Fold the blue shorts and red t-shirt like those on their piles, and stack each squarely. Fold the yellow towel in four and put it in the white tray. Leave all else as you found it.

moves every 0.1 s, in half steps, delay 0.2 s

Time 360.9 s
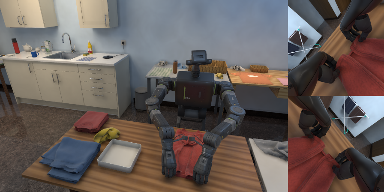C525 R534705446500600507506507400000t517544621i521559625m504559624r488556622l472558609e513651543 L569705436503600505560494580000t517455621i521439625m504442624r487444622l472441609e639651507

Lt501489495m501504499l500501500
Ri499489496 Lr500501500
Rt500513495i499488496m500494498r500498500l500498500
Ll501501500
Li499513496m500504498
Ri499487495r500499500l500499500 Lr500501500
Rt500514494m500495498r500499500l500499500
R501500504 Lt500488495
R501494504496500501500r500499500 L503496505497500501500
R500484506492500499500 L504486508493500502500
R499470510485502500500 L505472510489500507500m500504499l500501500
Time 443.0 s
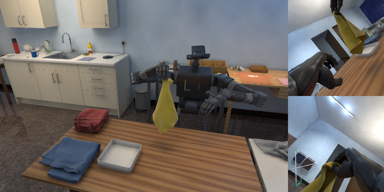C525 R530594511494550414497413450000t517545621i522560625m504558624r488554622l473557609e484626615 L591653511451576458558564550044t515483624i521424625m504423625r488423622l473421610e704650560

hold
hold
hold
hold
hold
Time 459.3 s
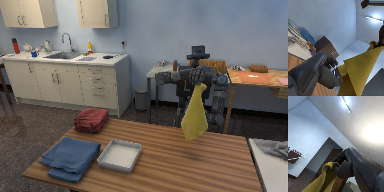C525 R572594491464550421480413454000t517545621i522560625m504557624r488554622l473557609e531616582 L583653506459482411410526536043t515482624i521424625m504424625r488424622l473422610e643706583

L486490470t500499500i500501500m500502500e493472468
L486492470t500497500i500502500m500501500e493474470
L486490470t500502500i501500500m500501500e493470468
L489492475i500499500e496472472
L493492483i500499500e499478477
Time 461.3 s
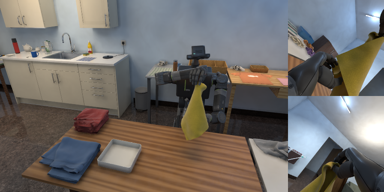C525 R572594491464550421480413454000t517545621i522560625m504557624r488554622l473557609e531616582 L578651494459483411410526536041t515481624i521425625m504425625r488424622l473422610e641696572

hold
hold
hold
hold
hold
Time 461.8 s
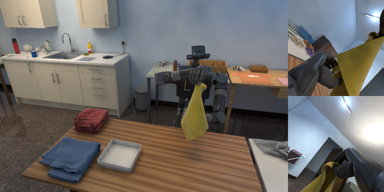C525 R572594491464550421480413454000t517545621i522560625m504557624r488554622l473557609e531616582 L578651494459483411410526536041t515481624i521425625m504425625r488424622l473422610e641696572

hold
hold
hold
hold
hold
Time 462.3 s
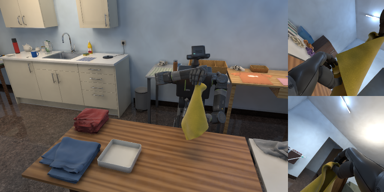C525 R572594491464550421480413454000t517545621i522560625m504557624r488554622l473557609e531616582 L578651494459482411410526536041t515481624i521425625m504425625r488424622l473422610e641696572

hold
L500498500t500497500i500503500m500503500r500503500l500502500
L498496499t500494499m500501500r500506500l500506500
L496496499t500498500i500502500m500501500r500503500l500500499
L496496499t500496500i500505500m500504500r500506500l500503500
L496496499l500504500
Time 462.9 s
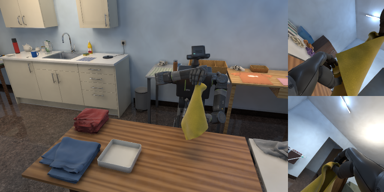C525 R572594491464550421480413454000t517545621i522560625m504557624r488554622l473557609e531616582 L577651493459482411410526536035t515477624i521428625m504427625r488428622l473426610e641696572

L498496499t500496500i500505500m500505500
Li500502500m500501500r500503500l500506500
L500498500t501487497i500507498m500503499r500504500l500505500
Lt502478494i499511497m500505499l500505500
Lt502477492i499512496m500507498r500503500
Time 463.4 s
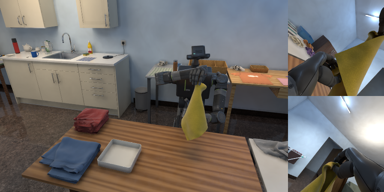C525 R572594491464550421480413454000t517545621i522560625m504557624r488554622l473557609e531616582 L577651493459482411410526536026t515474624i521433625m504431625r488434622l473431609e640695572

Lt499507503i500497502m500500501r500499500l500499500
Lt499509503i500495502m500498501r500501500l500501500
Lt500501501i500500501m500500501r500503500l500503500
Lt500506501i500498500m500501500r500499500l500499500
Lt500504501r500501500l500501500
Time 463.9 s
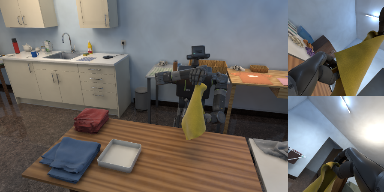C525 R572594491464550421480413454000t517545621i522560625m504557624r488554622l473557609e531616582 L577651493459482411410526536015t515466623i521437625m504435625r488437622l473435609e640695572

Lt500500501i500501500r500503500l500502500
Lt500501501i500501501m500501501r500501500l500501500
Lt500497499i500501500m500501500r500502499l500502500
Lt501489496i500505498m500504499r500502499l500503500
Lt499502500i501500500m500502500r500499500l500499500
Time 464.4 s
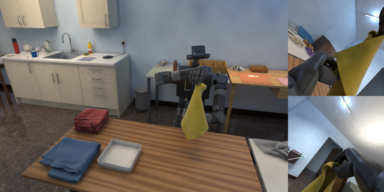C525 R572594491464550421480413454000t517545621i522560625m504557624r488554622l473557609e531616582 L577651493459482411410526536014t516466624i520438625m504436625r488439622l472437609e640695572

Lm500499500r500501500l500501500
Lt500499500i500501500m500501500r500502500l500502500
Lt502484495i499508497m500504498
Lt500501501i500501500m500501500r500499500l500499500
Lt499503502i500501501m500503501r500501500l500501500
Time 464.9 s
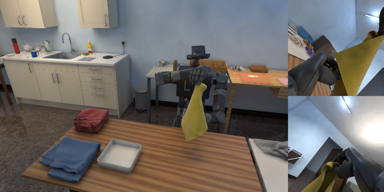C525 R572594491464550421480413454000t517545621i522560625m504557624r488554622l473557609e531616582 L577651493459482411410526536010t515464623i521440625m504438625r488441621l472439610e640695572

Lt499508502i500496501
Lm500504501r500505500l500506500
Lm500505500r500505500l500506500
Lm500505500r500505500l500506500
Lm500506500r500505500l501506500
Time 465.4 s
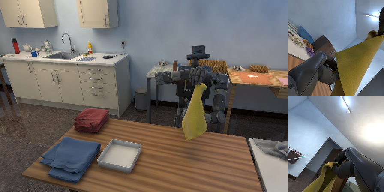C525 R572594491464550421480413454000t517545621i522560625m504557624r488554622l473557609e531616582 L577651493459482411410526536010t515466624i521438625m504443626r488444622l472443610e640695572

Li500499501m500506500r500505500l501505500
Lt500501501m500506500r500505500
Lt501496500i500502500m500502499r500499500l500497499
Lt502485495i500509497m500504497r500499500l500497499
Lt503475491i500514495m501506496r500499500l500499500
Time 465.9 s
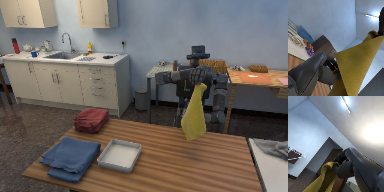C525 R572594491464550421480413454000t517545621i522560625m504557624r488554622l473557609e531616582 L577651493459482411410526536008t515467624i521437626m504451626r487452622l473450610e640695572

Lt502475490i500513496m501508496
Lt502480491i499509497
Li499509497
Lt501480491i499510496r500501500
hold
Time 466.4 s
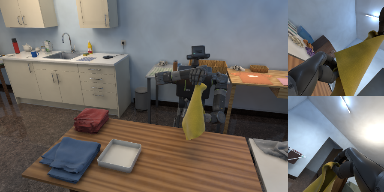C525 R572594491464550421480413454000t517545621i522560625m504557624r488554622l473557609e531616582 L577651493459482411410526536000t517459623i521444624m505450626r487450622l473449609e640695572

Ll500501500
Lm500509495r500501500
hold
hold
Lm501509496
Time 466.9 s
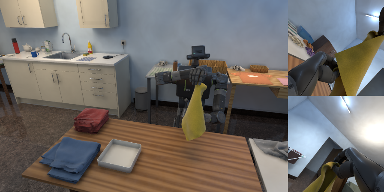C525 R572594491464550421480413454000t517545621i522560625m504557624r488554622l473557609e531616582 L577651493459482411410526536000t516459623i521444624m504450626r487452622l473450609e640695572

hold
Lt502480491
R495500503500496500500 L508496502501500496500t502479491
R488504505501490498500 L515494500501502492500
R477508507503482499500 L526492498500504487500i499511496
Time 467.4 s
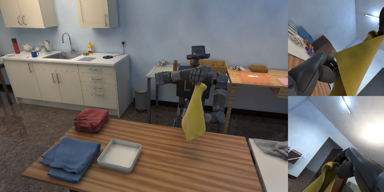C525 R572594491464550421480413454000t517545621i522560625m504557624r488554622l473557609e531616582 L577651493459483411410526536000t516459623i521443624m503452626r487452622l473450609e640695572

R472512510503476499500e433516521 L533492496501506484500m502508496r500501500l500501500
R467514513503472499500 L538492493502508480500
R467514513503472499500 L537490495500508479500
R469514511504472499500 L535488494500508479500m500509495
R472516510504476499500t501516493 L531486495501508477500
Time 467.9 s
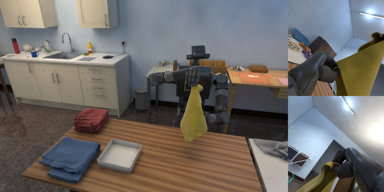C525 R566597493479552417487414450000t517545621i522560625m504557624r488554622l473557609e515620587 L584650491453490412416537540000t517458623i520443624m505452626r487453622l473451609e652697570

R474514509504480499500 L527484496502510475500e557484485
R479514506504486499500l500499500 L521482498500510475500e554480481
R481514507504490501500 L516482497500510473500e549478484
R483514507504490501500 L511482497500510473500e543476484
R481514507504490499500r500499500 L513478498502510473500
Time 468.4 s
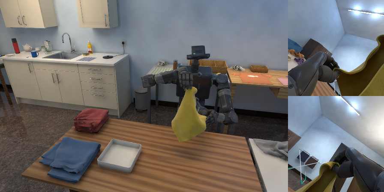C525 R560601494494555417496416445000t517546622i522560625m504557624r488554622l473556609e505625593 L590647490445501416429553547000t517459623i520443624m504452626r487453622l473451609e666693566

R481514507504490499500 L511482499502510473500
R481514507504490499500 L511480497500510473500
R481514507504490501500m500495499 L511482497500510473500
R484514505504490499500 L511480497502510473500
R484514505504490499500 L511480497502508473500
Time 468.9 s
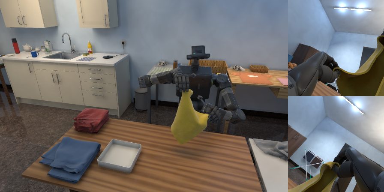C525 R556605495501558418501418442000t517546622i522560625m504557624r488554622l473556609e498628597 L592643489440515421448567552000t517459623i520443624m504452626r487453622l473451609e676686563

R481514507504490499500i498485495e479502521 L511478497500508473500
R481514507504490501500m501496498 L511480499500510473500
R483512507504490501500t501517492 L511480499502510473500
R486516506504490499500m501496498r500499500l500499500 L509480499502510473500e536446486
R486516506504490499500 L505478497502510473500
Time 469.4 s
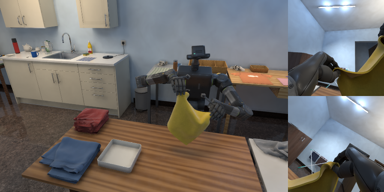C525 R552610496508561421506421440000t517545622i521560626m504556624r488553622l473556609e493628602 L595640488440530426469576556000t517459623i520443624m504452626r487453622l473451609e686676560

R490518505504492501500 L503476499502510473500
R492518506504492501500 L502476501500510473500
R492518506506492502500i499484494 L503476499500510473500
R492518506506494500500 L501476498502510473500
R492518506504494501500 L501476498502510473500
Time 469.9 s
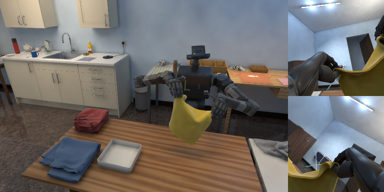C525 R549615497514564424511423437000t517545622i521560626m504555624r488553622l473555609e490630605 L596635487442545432492580559000t517459623i520443624m504453626r487453622l473451609e692662557

R492520506504492501500 L500476500502510473500
R492518506506492502500 L500476500500510473500
R492518506506492500500 L500476500500510473500
R492518506504492501500 L500476500500510473500
R492518504504492501500 L500476500502510473500e503438497
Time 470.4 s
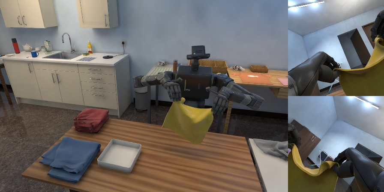C525 R547620498517567428516426435000t517545622i521560626m504555624r488553622l473555609e488630608 L596631487449558437516579560000t518459623i520443624m504453626r487453622l473451609e695649555

R494518505506494502500 L498476499502510473500
R494516505506494502500e496492507 L500480500501508477500
R494510505e495494509 L499484502502506482500
R496504505 L501490503
R501502504500498500500 L501492503499502496500
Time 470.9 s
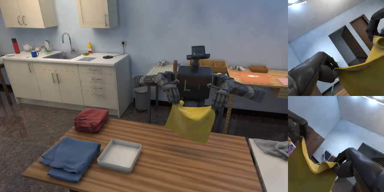C525 R545625499521570432521429433000t517545622i521560626m504555624r488553622l473555609e486630610 L596626486458569441537572558000t518459623i520443624m504453626r487453622l473451609e695637555

R501500503 L501498503
L501498503500500500500
L499498502
hold
hold
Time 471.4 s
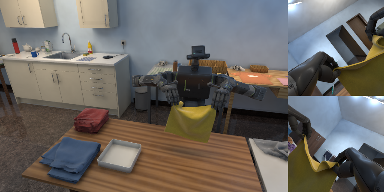C525 R545626499521571432522429433000t517545622i521560626m504555624r488553622l473555609e486630611 L596626486460571442540571558000t518459623i520443624m504453626r487453622l473451609e695636555

hold
hold
hold
hold
hold
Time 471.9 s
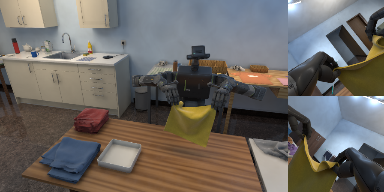C525 R545626499521571432522429433000t517545622i521560626m504555624r488553622l473555609e486630611 L596626486460571442540571558000t518459623i520443624m504453626r487453622l473451609e695636555

hold
hold
hold
hold
hold
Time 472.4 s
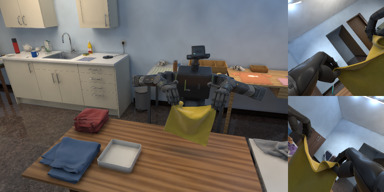C525 R545626499521571432522429433000t517545622i521560626m504555624r488553622l473555609e486630611 L596626486460571442540571558000t518459623i520443624m504453626r487453622l473451609e695636555

hold
hold
hold
hold
hold
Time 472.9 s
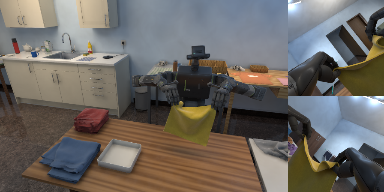C525 R545626499521571432522429433000t517545622i521560626m504555624r488553622l473555609e486630611 L596626486460571442540571558000t518459623i520443624m504453626r487453622l473451609e695636555

hold
hold
hold
hold
hold
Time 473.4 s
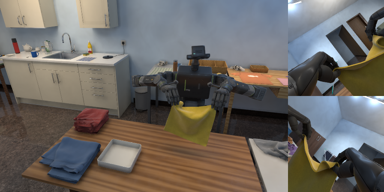C525 R545626499521571432522429433000t517545622i521560626m504555624r488553622l473555609e486630611 L596626486460571442540571558000t518459623i520443624m504453626r487453622l473451609e695636555

hold
hold
hold
hold
hold
